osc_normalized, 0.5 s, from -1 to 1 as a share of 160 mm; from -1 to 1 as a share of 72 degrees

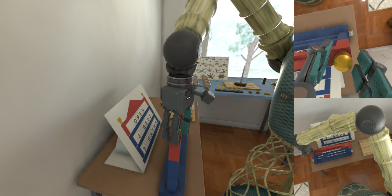R 635 229 259, 0 -1 -100, 59 81 -1, 48. Camera 670 581 515, 13 -91 -39, -99 -13 -2

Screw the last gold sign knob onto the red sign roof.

[0.052, -0.194, 0.292, 0.003, 0.005, 0.073, 0.15]
